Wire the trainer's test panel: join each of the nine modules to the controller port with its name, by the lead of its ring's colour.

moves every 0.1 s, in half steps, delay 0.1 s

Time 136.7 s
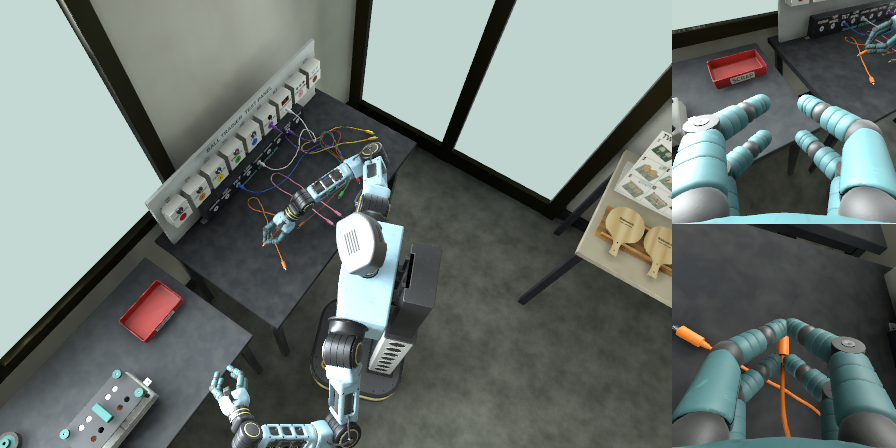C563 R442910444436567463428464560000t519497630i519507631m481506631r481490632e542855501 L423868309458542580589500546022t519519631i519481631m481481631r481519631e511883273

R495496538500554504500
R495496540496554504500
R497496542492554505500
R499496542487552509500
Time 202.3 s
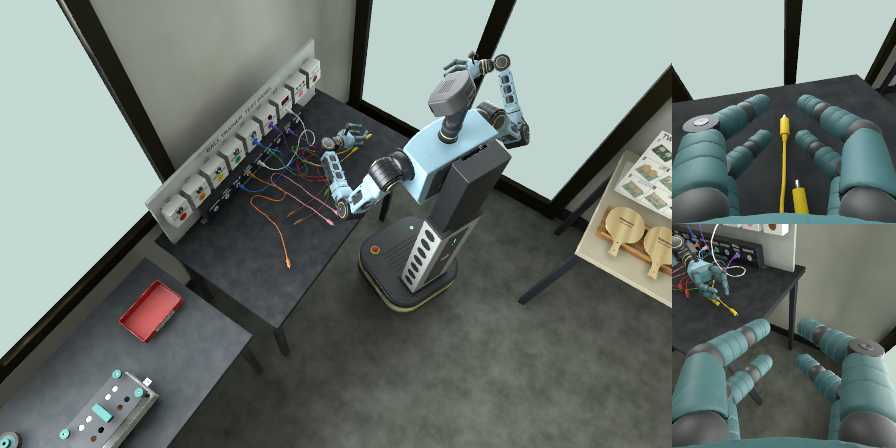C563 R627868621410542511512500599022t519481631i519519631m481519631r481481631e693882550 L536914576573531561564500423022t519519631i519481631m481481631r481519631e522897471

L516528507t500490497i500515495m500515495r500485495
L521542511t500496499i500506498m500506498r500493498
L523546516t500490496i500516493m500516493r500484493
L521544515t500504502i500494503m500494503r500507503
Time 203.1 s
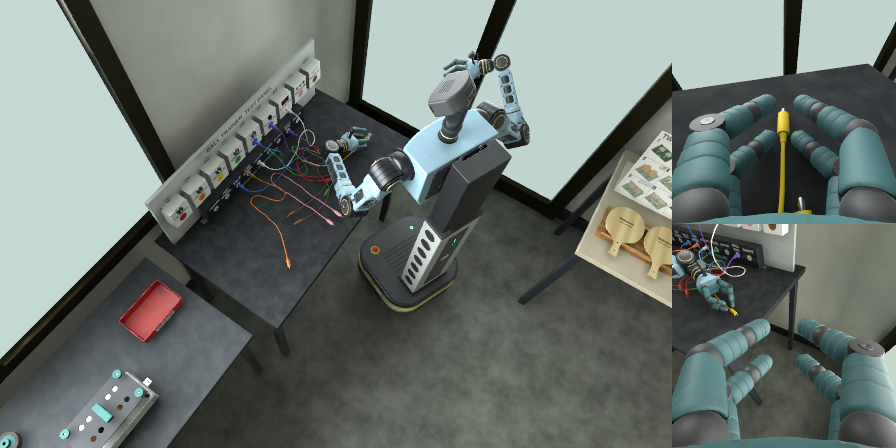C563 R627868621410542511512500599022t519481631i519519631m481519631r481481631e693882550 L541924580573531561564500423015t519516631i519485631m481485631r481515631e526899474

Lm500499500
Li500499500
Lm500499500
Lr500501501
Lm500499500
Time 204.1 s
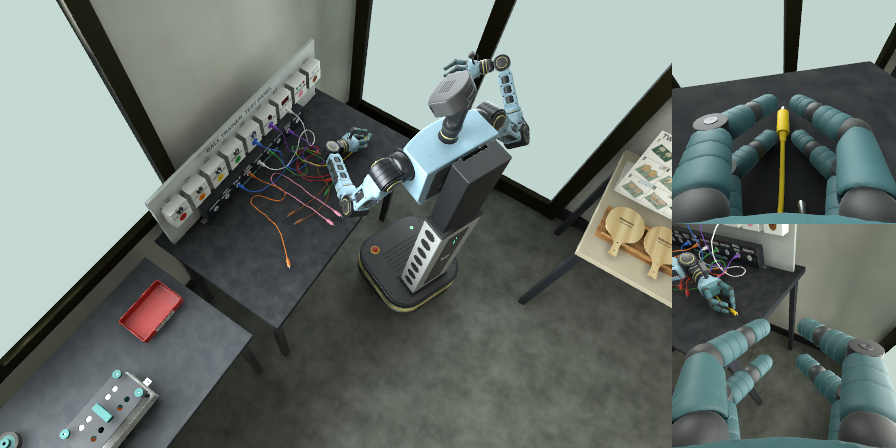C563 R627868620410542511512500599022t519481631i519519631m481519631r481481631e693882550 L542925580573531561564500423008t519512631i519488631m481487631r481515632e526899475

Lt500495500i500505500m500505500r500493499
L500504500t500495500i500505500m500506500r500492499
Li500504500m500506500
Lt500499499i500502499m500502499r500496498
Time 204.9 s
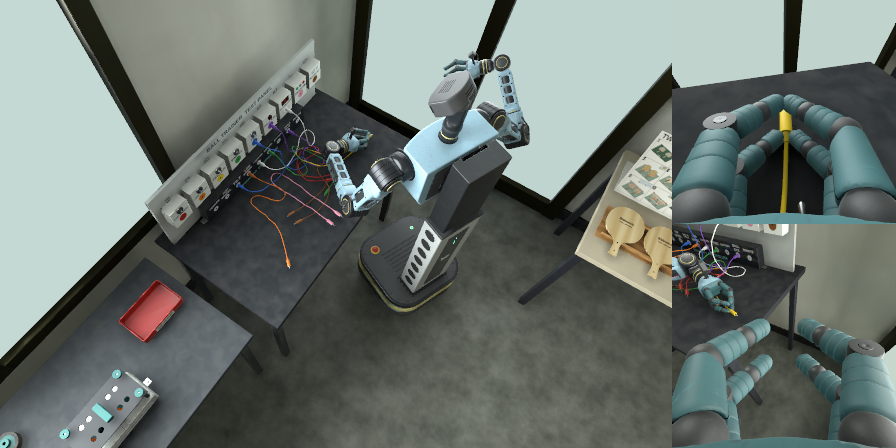C563 R627868620410542511512500599022t519481631i519519631m481519631r481481631e693882550 L542925581573531561564500423000t519506631i519493631m481493631r481512632e526899475

Lt500493497i500510495m500510495r500487495
Lt500485492i500522487m500522487r500475487
Lt500478487i500532478m500532478r500464477
Lt500479487i500532478
Lm500530479
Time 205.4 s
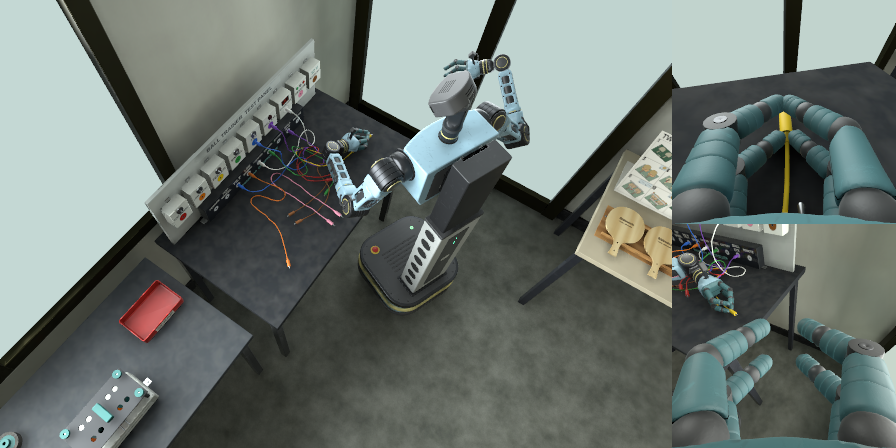C563 R627868620410542511512500599022t519481631i519519631m481519631r481481631e693882550 L542925581573531561564500423000t519504630i519494631m481495630r481511631e526899475

L498500498i500531478
L498476498500498500500
L494446494500496500500
L485412481500490500500
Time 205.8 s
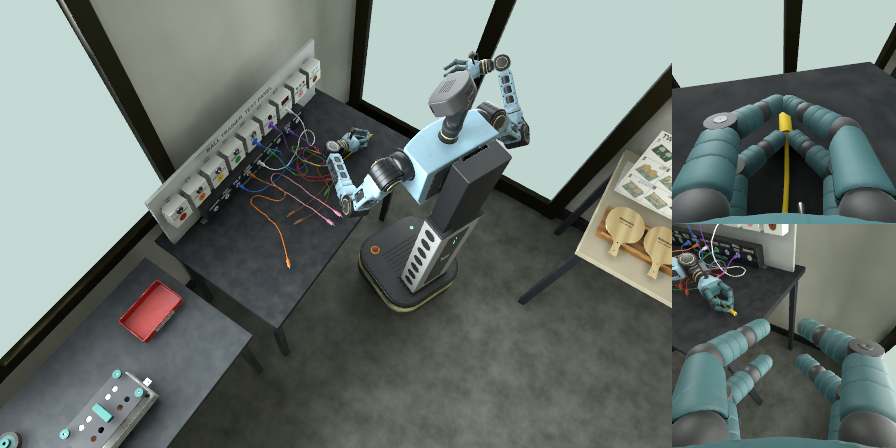C563 R627868621410542511512500599022t519481631i519519631m481519631r481481631e693882550 L542925581573531561564500424000t519504630i519494631m481495630r481511631e526899475

L473392462502484500500
L456388441502478500500
L441394424502474498500
L428408409502472498500e497486400
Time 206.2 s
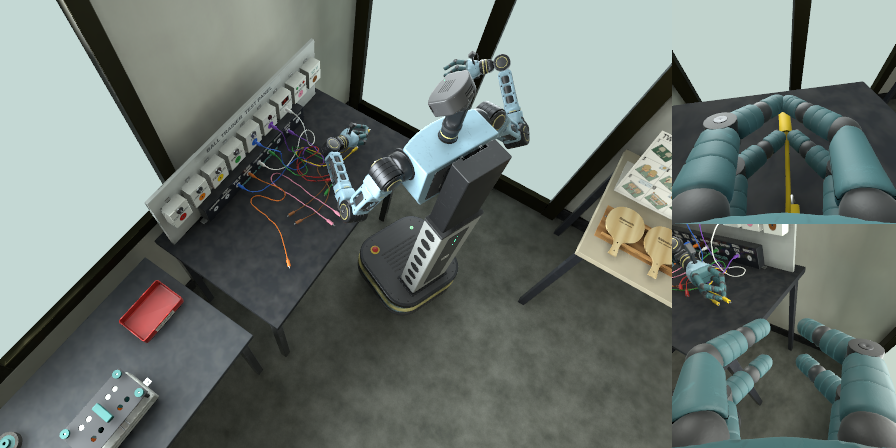C563 R627868621410542510512500599022t519481631i519519631m481519631r481481631e693882550 L538911577568531566570500428000t519504630i519494631m481495630r481511631e524898467

L423420401502470498500e507482394
L417430394502466498500
L413438392502464498500
L409448392502462498500
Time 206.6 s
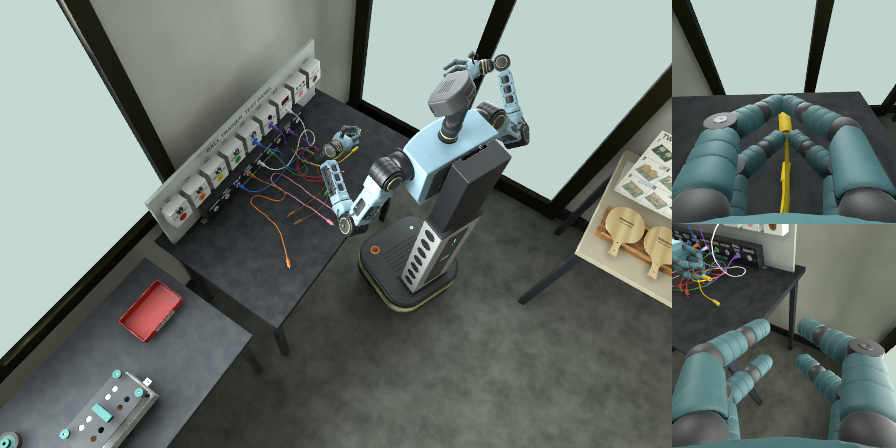C563 R627868621410542510511500599022t519481631i519519631m481519631r481481631e693882550 L527897563556530577581500441000t519504630i519494631m481495630r481511631e524896451

L405460391502460500500
L401472391502458500500
L399484389500456500500
L397492389500454500500
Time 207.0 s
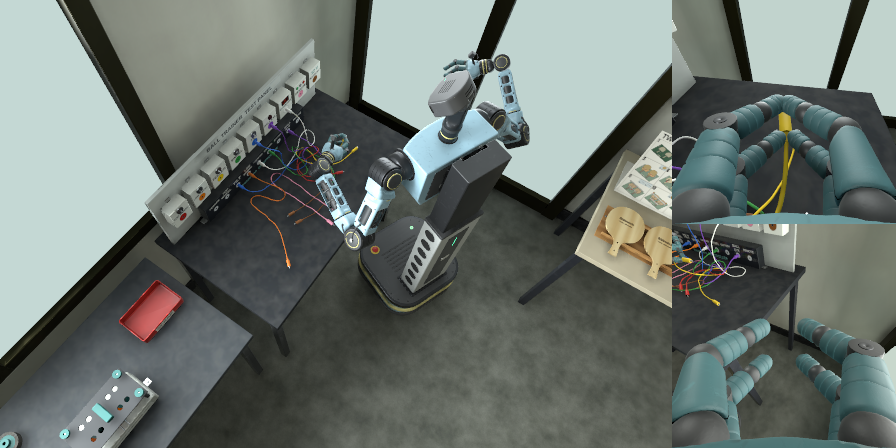C563 R627868620410542510511500599022t519481631i519519631m481519631r481481631e693882550 L512890547539530587591500459000t519504630i519494631m481495630r481511631e530891436

L395496389502452500500
L395500391502452500500
L393502391502450500500
L395502391502450500500
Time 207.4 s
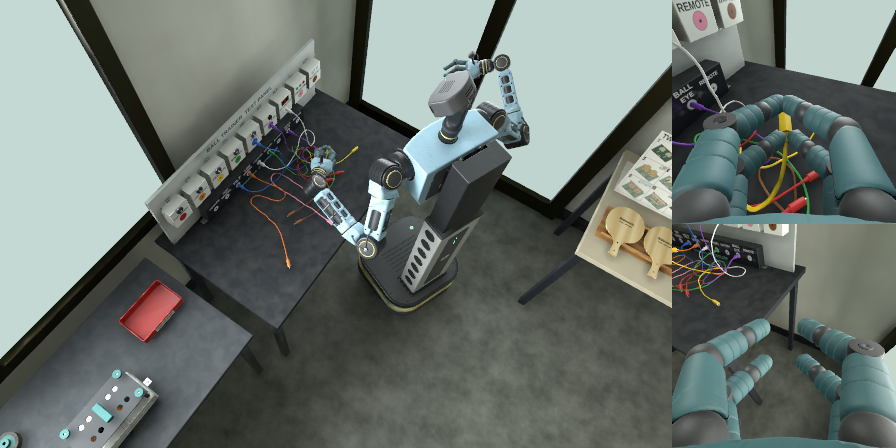C563 R627868620410542510512500599022t519481631i519519631m481519631r481481631e693882550 L496889531517529594598500482000t519504630i519494631m481495630r481511631e541888428

L393502391502450500500
L395502391502450500500
L393502391500450500500
L393502391500448500500
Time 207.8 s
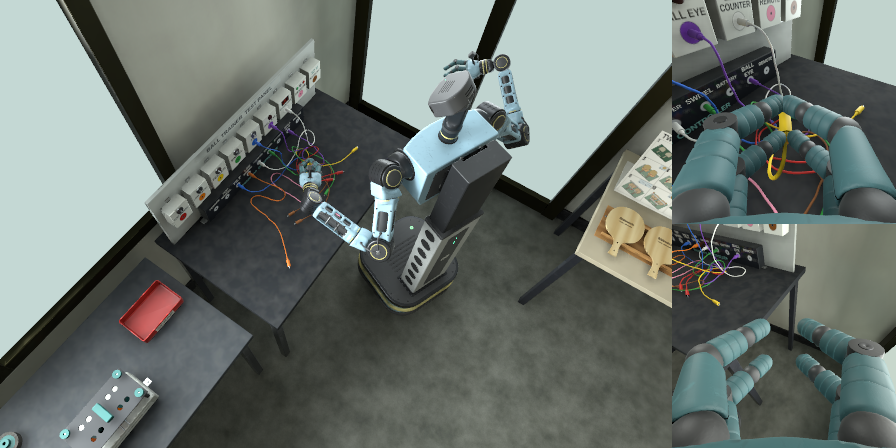C563 R627868620410542510512500599022t519481631i519519631m481519631r481481631e693882550 L479889515493528596600500507000t519504630i519494631m481495630r481511631e549887426

L393504393502450500500
L393510395502450500500
L389514396502450500500
L386524402500452500500
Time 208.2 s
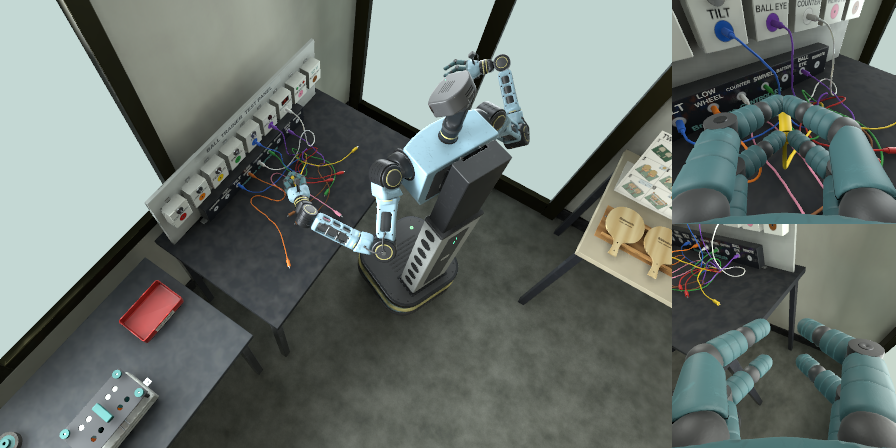C563 R627868620410542511512500599022t519481631i519519631m481519631r481481631e693882550 L462889499469527591595500532000t519504630i519494631m481495630r481511631e551887426

L384532406500452500500
L384540414500454500500
L381546418500456502500
L381550420500458502500
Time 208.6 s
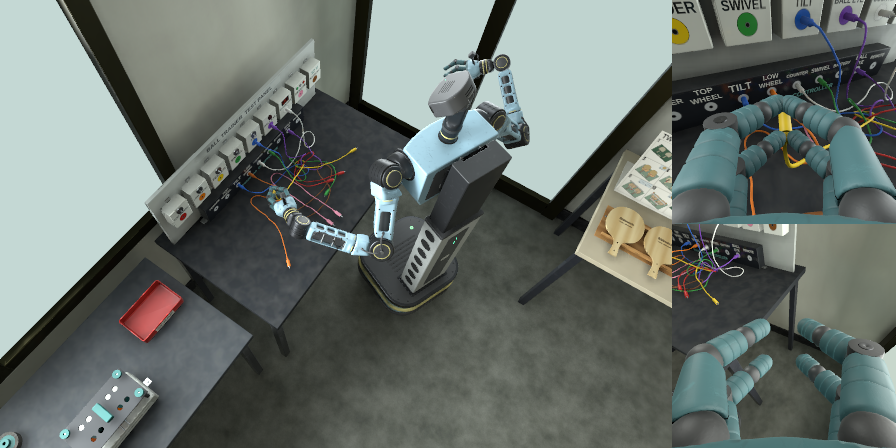C563 R627868620410542511512500599022t519481631i519519631m481519631r481481631e693882550 L445893485448527581584500554000t519504630i519494631m481495630r481511631e548889428

L381554424500460502500
L380558430500462500500
L378560440500464500500
L379564458500468500500
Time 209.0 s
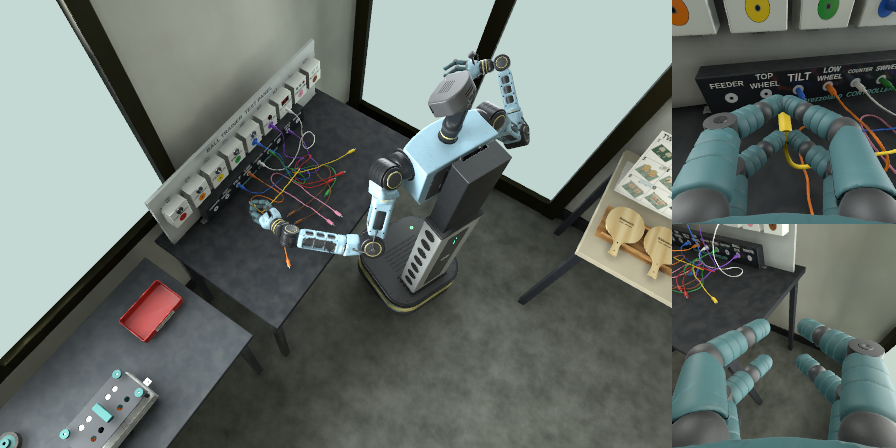C563 R627868620410542511512500599022t519481631i519519631m481519631r481481631e693882550 L426901473433526569572500570000t519504630i519494631m481495630r481511631e539891432

L383566478500470500500
L402562501498476500500
L423552517498482500500
L451536519
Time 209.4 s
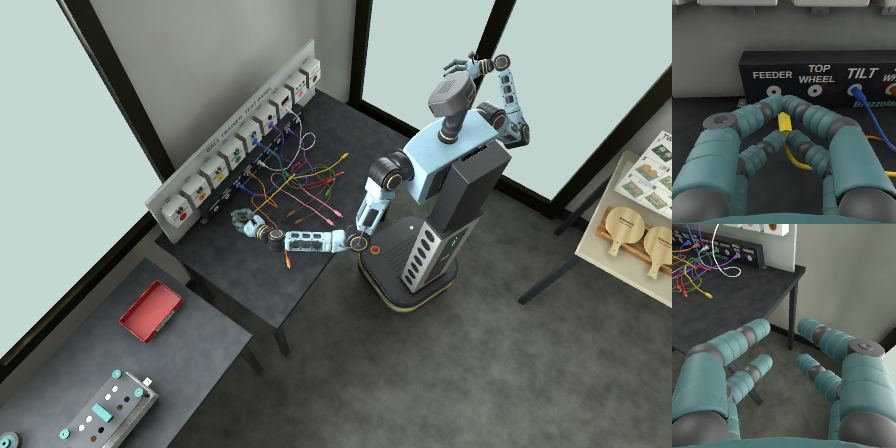C563 R627868620410542511512500599022t519481631i519519631m481519631r481481631e693882550 L408910468423525559561499579000t519504630i519494631m481495630r481511631e526891439

hold
hold
hold
hold
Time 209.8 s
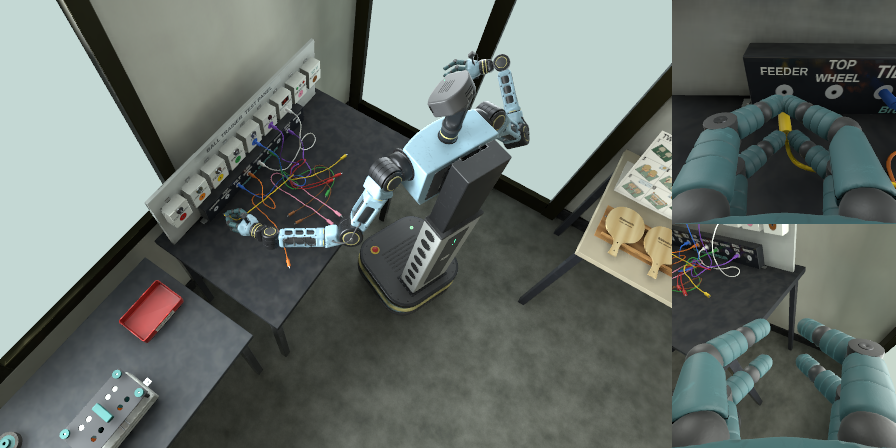C563 R627868620410542511512500599022t519481631i519519631m481519631r481481631e693882550 L402915471421526555557500582000t519504630i519494631m481495630r481511631e521891444

hold
Lt500510500i500496499m500519489r500478488
Lt500512501i500495500
Lt500513501i500494500
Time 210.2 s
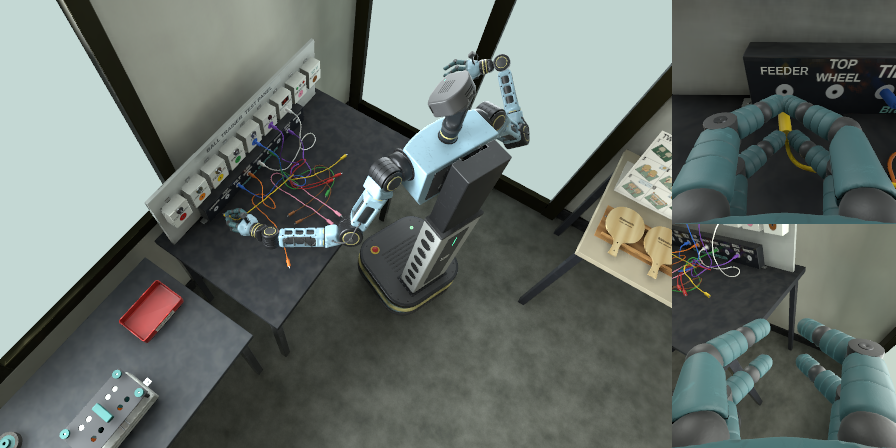C563 R627868620410542511512500599022t519481631i519519631m481519631r481481631e693882550 L401915471421526555557500582000t519505630i519494630m481495630r481511631e521891444

Lt500512501i500493500
Li500493501
Li500492500m500514492r500484493
Li500491501m500514493
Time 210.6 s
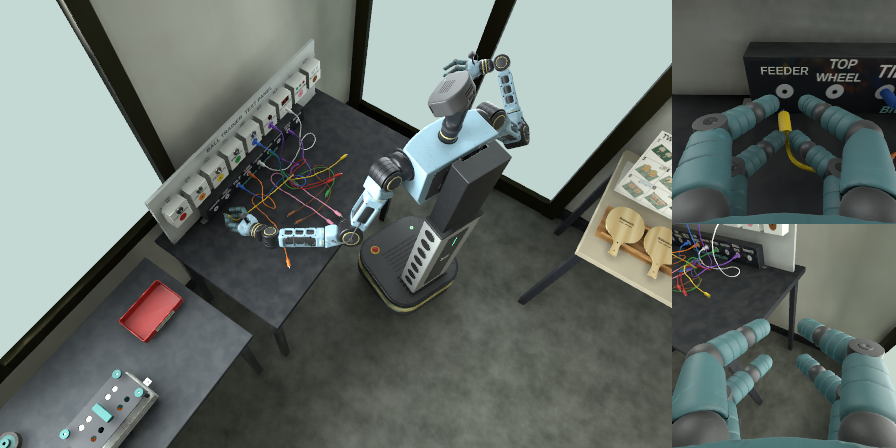C563 R627868620410542511512500599022t519481631i519519631m481519631r481481631e693882550 L401915471420526555557500582017t519521631i519487630m481494630r481511631e521891444

hold
hold
hold
L488500505500506500500
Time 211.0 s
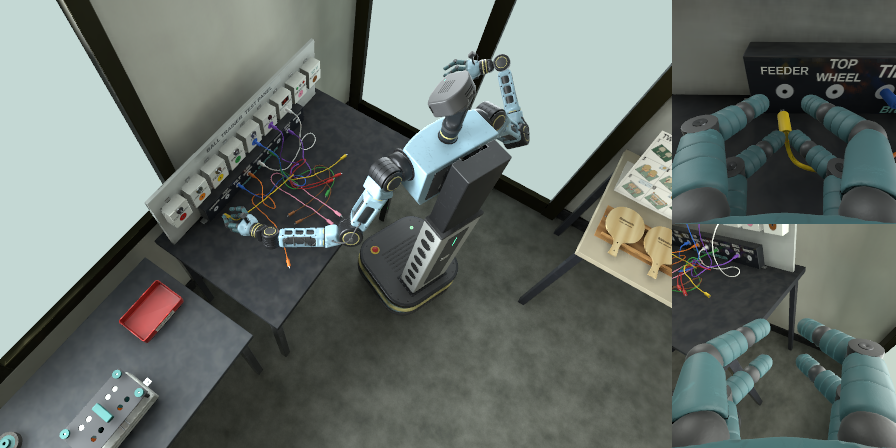C563 R627868620410542511512500599022t519481631i519519631m481519631r481481631e693882550 L401915471420526555557500582027t519522631i519479631m481494630r481511632e521891444

L477502510500514500500
L467502516502518502500
L465502518502518502500
L469500516
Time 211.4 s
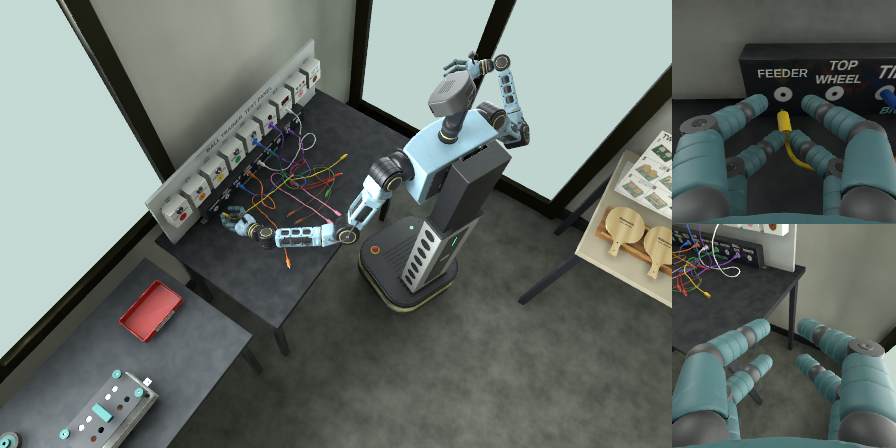C563 R627868620410542511512500599022t519481631i519519631m481519631r481481631e693882550 L399915472423526559561500579027t519522631i519479631m481494630r481511632e516890445

L477498512500508500500
L483498509
L487498507
L489498507
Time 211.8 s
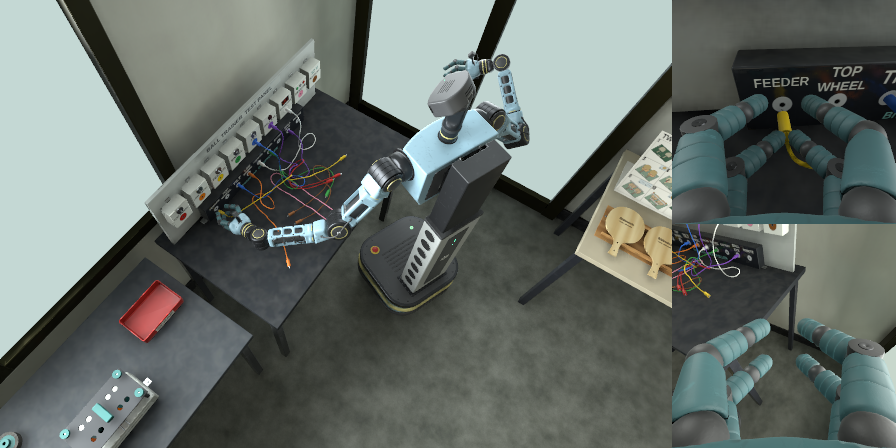C563 R627868620410542511512500599022t519481631i519519631m481519631r481481631e693882550 L395916475427525563565500576028t519522631i519479631m481494630r481512632e509886448

L492498505
L492500505
L494498506
L494498504
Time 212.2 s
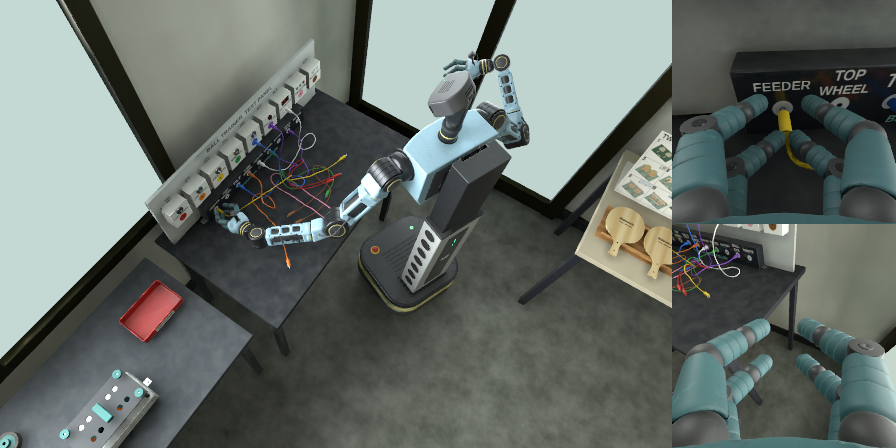C563 R627868620410542511512500599022t519481631i519519631m481519631r481481631e693882550 L393916476427525564566500575028t519522631i519479631m481494630r481512632e507885449

hold
hold
hold
hold
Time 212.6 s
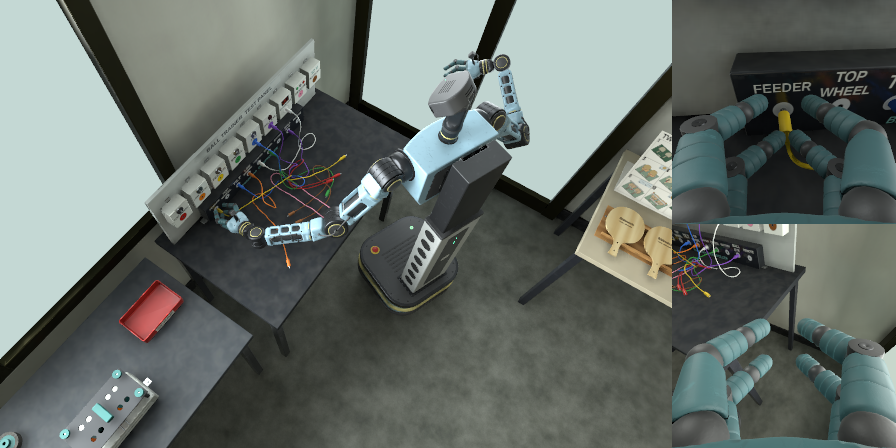C563 R627868620410542511512500599022t519481631i519519631m481519631r481481631e693882550 L393916476427525564566500575028t519522631i519479631m481495630r481512632e507885449

hold
L494500506500486502500
L489498509500476502500
L487498513500476502500
